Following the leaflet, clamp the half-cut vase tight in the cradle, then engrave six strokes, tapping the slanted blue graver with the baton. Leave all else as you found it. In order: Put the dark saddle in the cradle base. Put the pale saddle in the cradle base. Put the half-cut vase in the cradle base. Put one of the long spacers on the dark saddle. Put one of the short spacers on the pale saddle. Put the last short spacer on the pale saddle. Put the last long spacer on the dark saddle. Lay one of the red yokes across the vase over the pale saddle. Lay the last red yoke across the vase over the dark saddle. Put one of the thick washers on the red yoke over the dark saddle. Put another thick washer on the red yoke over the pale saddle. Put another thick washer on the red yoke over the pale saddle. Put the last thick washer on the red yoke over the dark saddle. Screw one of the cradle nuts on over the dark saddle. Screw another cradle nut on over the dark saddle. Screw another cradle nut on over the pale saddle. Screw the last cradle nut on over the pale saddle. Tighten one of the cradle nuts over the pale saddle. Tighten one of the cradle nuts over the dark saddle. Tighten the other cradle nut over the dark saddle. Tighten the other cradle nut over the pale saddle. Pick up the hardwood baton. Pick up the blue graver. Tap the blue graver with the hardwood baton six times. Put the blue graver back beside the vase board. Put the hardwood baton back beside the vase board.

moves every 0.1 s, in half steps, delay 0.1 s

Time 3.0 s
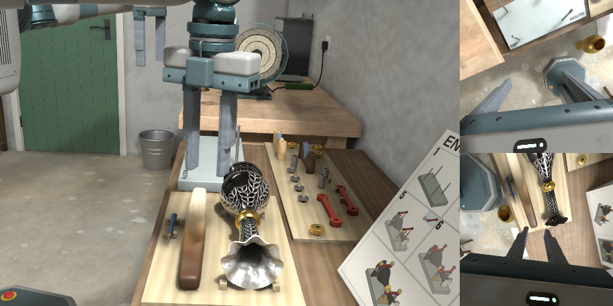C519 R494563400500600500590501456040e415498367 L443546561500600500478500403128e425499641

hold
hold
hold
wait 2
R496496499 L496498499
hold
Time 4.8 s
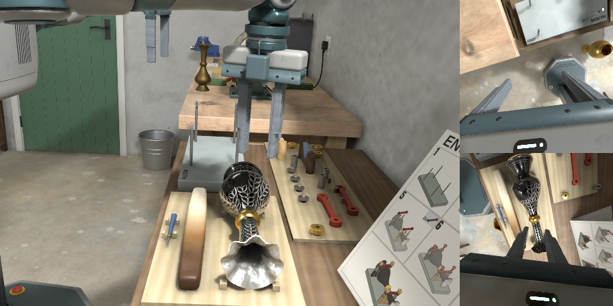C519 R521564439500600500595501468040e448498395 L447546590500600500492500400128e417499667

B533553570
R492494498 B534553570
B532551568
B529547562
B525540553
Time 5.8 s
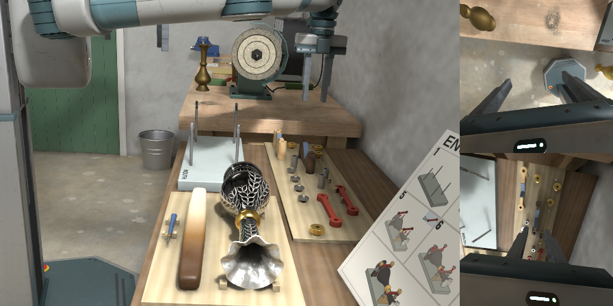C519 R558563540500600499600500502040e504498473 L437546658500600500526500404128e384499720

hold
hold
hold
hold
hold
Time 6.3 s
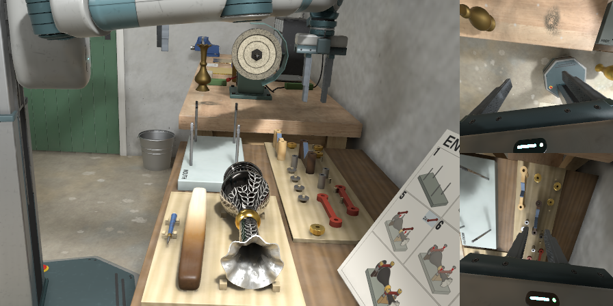C519 R558563541500600500600500502040e504498474 L437546658500600500526500404128e383499720

hold
R498518499
R497540501
R497572503
R499588504
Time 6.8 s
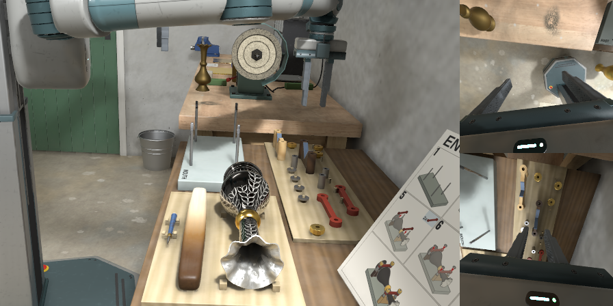C519 R558571541500600500600500502040e504501474 L437546658500600500526500404128e383499720

R497592501500498500500
R497582501
R497562501
R497544501
R497522501
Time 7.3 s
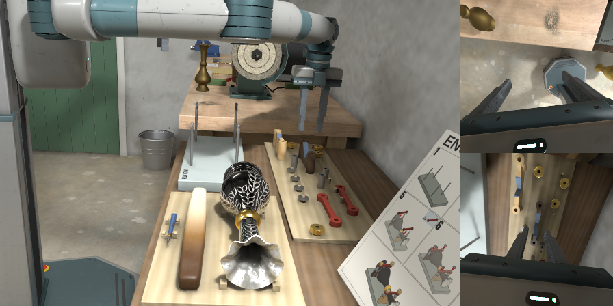C519 R558586541500600500600500503040e505510475 L437546658500600500526500404128e383499720

R498510499
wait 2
R499498497
hold
R499508497502500501497
R498526499
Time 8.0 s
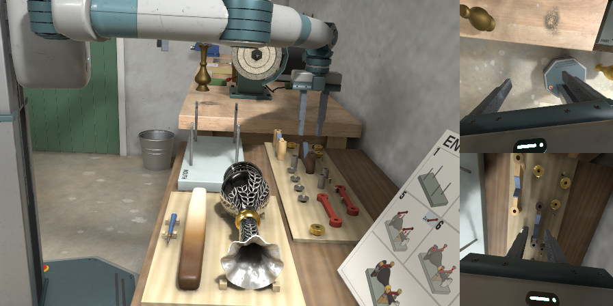C519 R558588541500600500600500503037e505511475 L437546658500600500526500404128e383499720

R498546499503502499497
R500560500501502498500
R499568497500502500497
R498570499500500500500
R498564499500500500497
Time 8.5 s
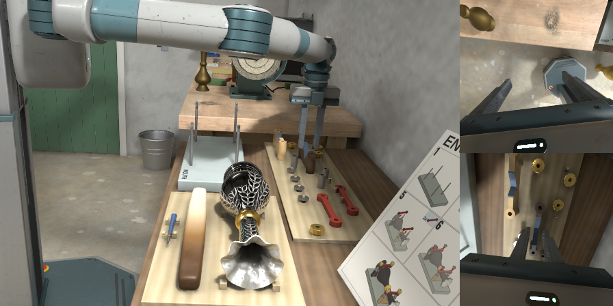C519 R558600541500600500600500502031e505518476 L437546658500600500526500404128e383499720

R498550499
R498532499501500498496
hold
R498504499
hold
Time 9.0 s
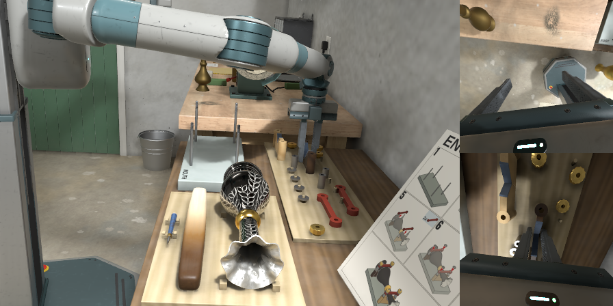C519 R558608542500600500600500502024e505522476 L437546658500600500526500404128e383499720

R499500497500500500497
hold
R499498497500500500497
hold
R498498499500500500497
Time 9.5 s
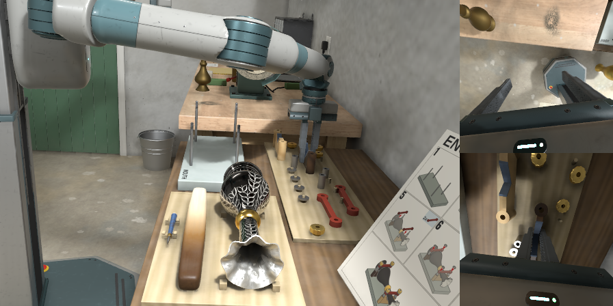C519 R558608542500600500600500502015e505522476 L437546658500600500526500404128e383499720

hold
R498498499500500500497
hold
R499498497500500500497
hold
hold
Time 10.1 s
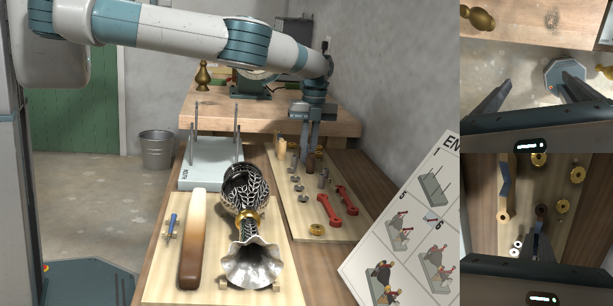C519 R558608542500600500600500502011e505522477 L437546658500600500526500404128e383499720

hold
hold
R498498499
R497498501
hold
hold
R498498499500500500497
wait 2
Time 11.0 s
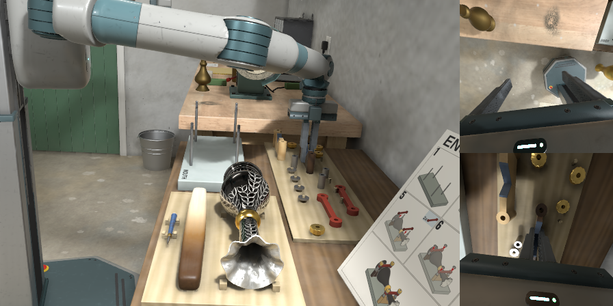C519 R558608542500600500600500502010e505522477 L437546658500600500526500404128e383499720

R499498497
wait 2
R499476497
R499450497
R498416499e500452494
R494398498500498500500
R484398503500490500500
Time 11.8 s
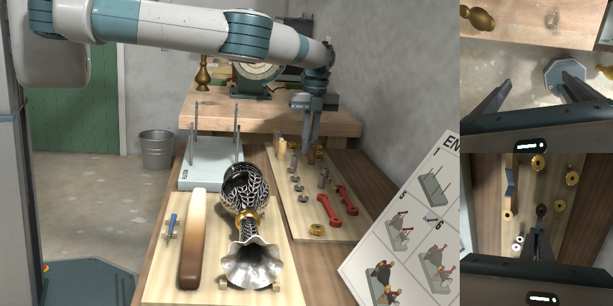C519 R558596542500600500600500502010e505515475 L437546658500600500526500404128e383499720

R472412508500480500500
R459426516500468500500
R448436519500460500500
R443440521500454500500
R438442522500452500500
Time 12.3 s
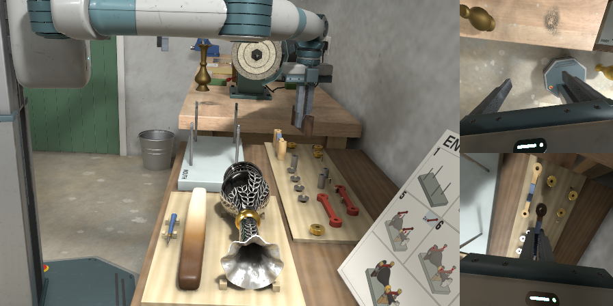C519 R548579546501600500596499529010e504507472 L437546658500600500526500404128e383499720

R438444524499452502500
R436448523499452502500
R435454525499452502500
R431462526500452500500
R428472527500452500500
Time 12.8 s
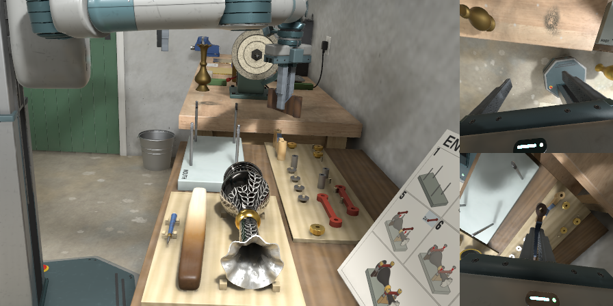C519 R536570551501600500581499558010e504501471 L437546658500600500526500404128e383499720

R426480528500452500500
R421490529499452502500e502490513
R420494531499452502500
R418498532499452502500
R420498533499452502500
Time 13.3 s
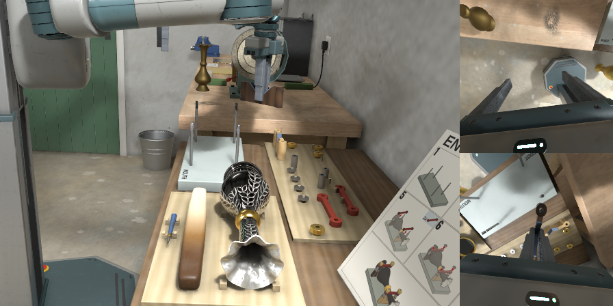C519 R518568559501600500552500585010e504499474 L437546658500600500526500404128e383499720

R420498531502452501500
R420498531502452501500
R419498530500452500500
R419498530499454502500
R421498529499454502500
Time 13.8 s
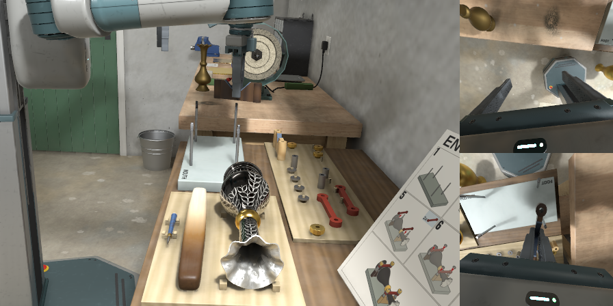C519 R501567566501600500519500598010e505499480 L437546658500600500526500404128e383499720

R426500528499456502500
R440504522500464500500e505496531
R457508515500476500500e504500527 L499498497
R477506505502488501500
R489502501
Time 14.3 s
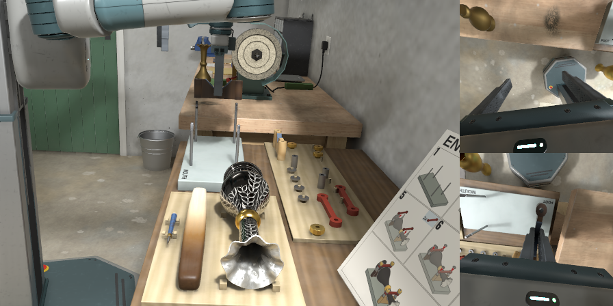C519 R491569570501600500498500600010e506499486 L437546658500600500526500404128e383499720

hold
hold
hold
R499504497
R501510496
R501514496
